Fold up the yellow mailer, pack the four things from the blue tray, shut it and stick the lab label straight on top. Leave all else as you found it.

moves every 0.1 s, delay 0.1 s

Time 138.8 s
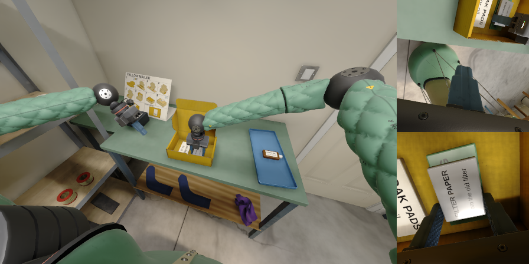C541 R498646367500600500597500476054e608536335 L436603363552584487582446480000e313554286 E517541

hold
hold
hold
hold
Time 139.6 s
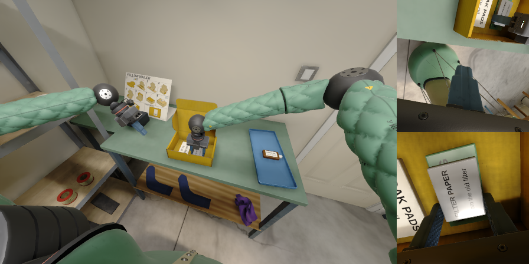C541 R498646367500600500597500476063e608536335 L436603363552584487582446480000e313554286 E517541

R501498498
hold
R501484499
R501460498
R508448492
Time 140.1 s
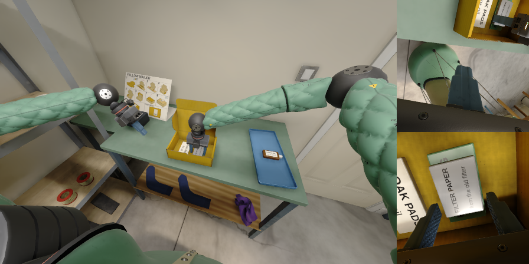C541 R499641367500600500597500476063e609535335 L436603363552584487582446480000e313554286 E517541

R522452481
R537468476e535479479
R550484480e542488475
R559494484500501500500e547496471
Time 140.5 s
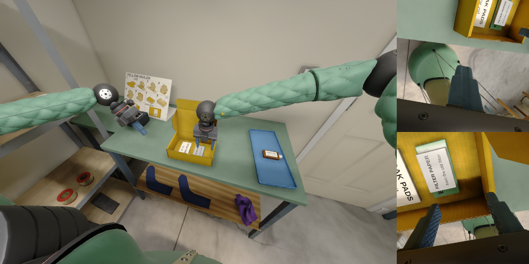C541 R510624360500600500597500476063e621522327 L437603363552584487582446480000e313554286 E517541

R560498486499503500500e547500469
R560499489499508500500e545501467
R560502494500516500500e540502467
R559503500500525499500
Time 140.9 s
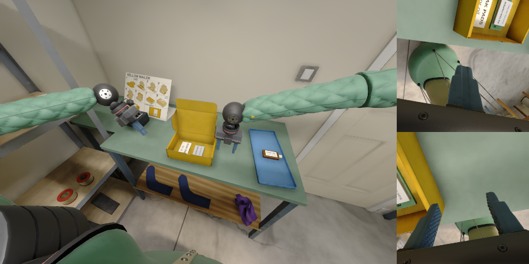C541 R536623355499600500594501467063e642520312 L436603363552584487582446480000e313554286 E517541

R557505504500531499500
R553506508500534500500
R551507509500535500500e523507476
R551506509500536500500e520505477
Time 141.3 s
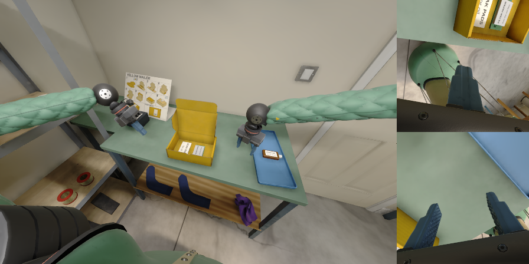C541 R560626358499600500568501427063e658522297 L436603363552584487582446480000e312554286 E517541

R551505509500536499500e519507478
R550506508500535499500e517507479
R550506509500535500500e515507480
R549506509500534500500e514507481
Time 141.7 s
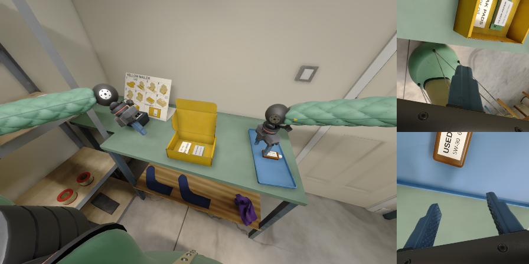C541 R583629362500600500519500402063e668524285 L436603363552584487582446480000e312554286 E517541

R550505509500535500500e512507483
R539504506500527500500
R518501502500512499500
hold
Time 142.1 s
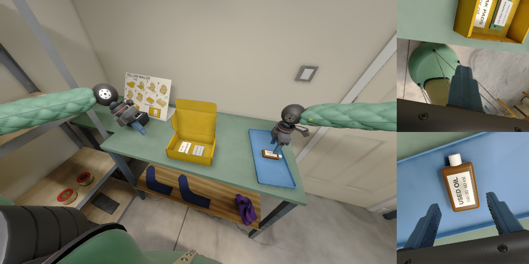C541 R601632366499600500475499403063e674526275 L435603363552584487582446480000e312554286 E517541

hold
hold
hold
R501522498
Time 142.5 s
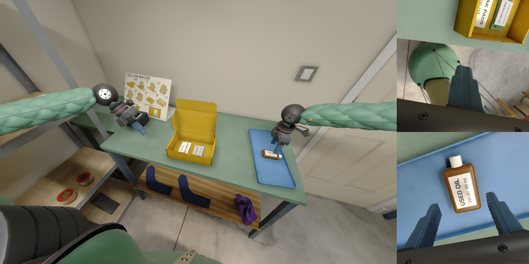C541 R601632366500600500475500403063e674526275 L435603363552584487582446480000e312554286 E517541

R502543498
R501540499500499500500e495521515
R501521499e496512510
R500508498e498505505
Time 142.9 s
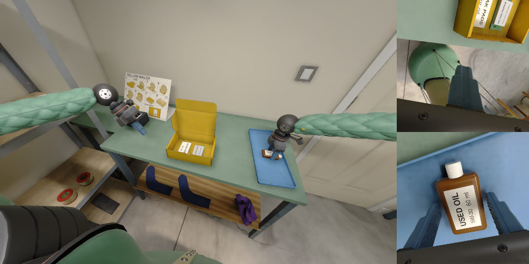C541 R601646366500600499476499403063e673533279 L436603363552584487582446480000e312554286 E517541

Re498502504
hold
hold
R500500500500500500494
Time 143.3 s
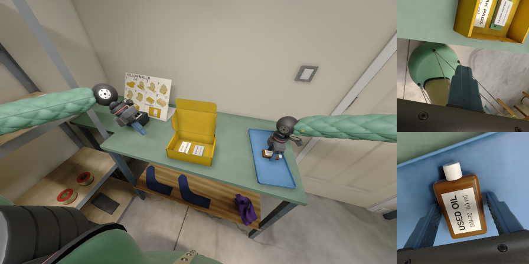C541 R601647366500600500476500403063e673533279 L435603363552584487582446480000e312554286 E517541

hold
hold
R501498498501500501494
hold
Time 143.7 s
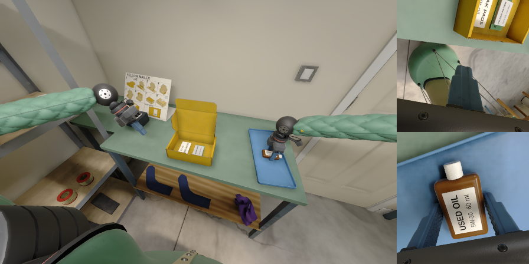C541 R601648366500600500476500403052e673533279 L436603363552584487582446480000e312554286 E517541

R501499498500500500494
R500499499
R500499500500500500494
R499494499500499500500
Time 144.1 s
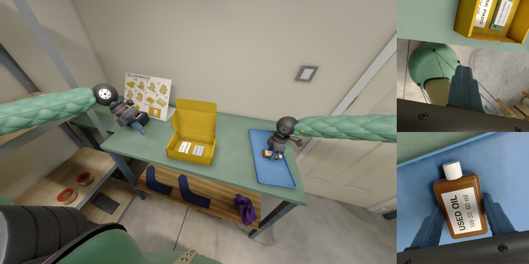C541 R601648366500600500476500403051e673534279 L435603363552584487582446480000e312554286 E517541

R495473497500496500500
R487453495500490500500e498479498
R471458490500478500500e492479507
R456476486500468500500e486489519
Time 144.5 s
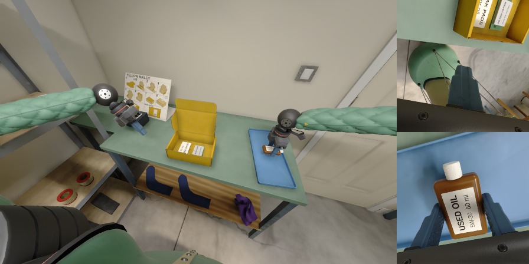C541 R596635364500600500488500401051e673529277 L435603363552584487582446480000e312554286 E517541

R449487485500463500500e483495525
R449489486500462500500e481495527
R451490485500463501500e478495528
R451489484499463501500
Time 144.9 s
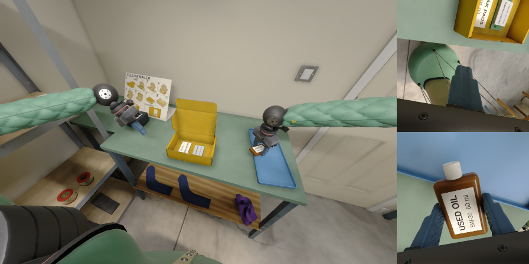C541 R574629358500600500543500410051e667524286 L436603364552584487582446480000e312554286 E517541

R450489484500463500500
R449490485500464500500
R444491487500465501500e466495536
R440491491500468501500
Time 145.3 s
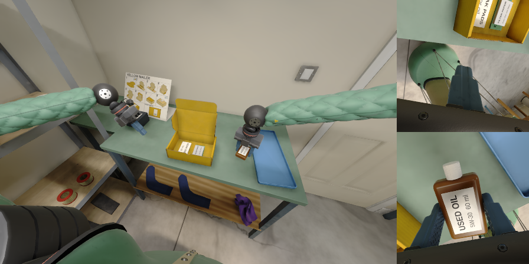C541 R551625352500600500585500447051e657521298 L436603363552584487582446480000e312554286 E517541

R439493499500478500500
R437496505500486500500e450503543
R437498509e445504542
R439498513500499501500e446506537
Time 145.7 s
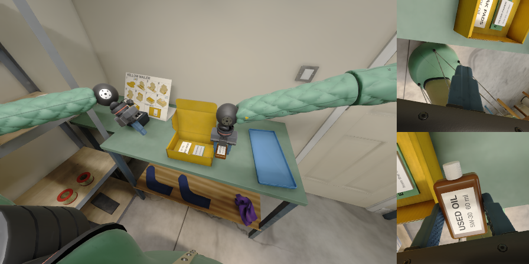C541 R524623353501600500597499476051e637519316 L436603363552584487582446480000e313554286 E517541

R439499514e443509535
R439499514e442511532
R440499515e443510528
R442501520
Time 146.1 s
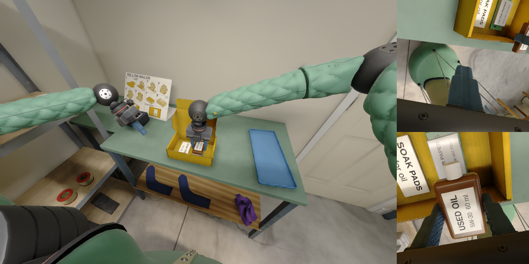C541 R496623359500600499597500476051e614521330 L436603363552584487582446480000e313554286 E517541

R456507533
R472517541
R488536528
R499551510e483534509
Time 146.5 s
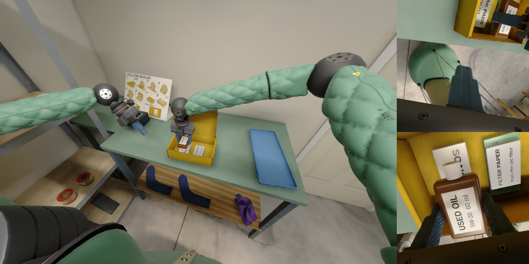C541 R479630374500600499597500476051e594528339 L437603363552584487582446480000e314554286 E517541

R503540501e488527506
R502521499e492519504
R502506498501500500500e496511502
R501501498e494506502
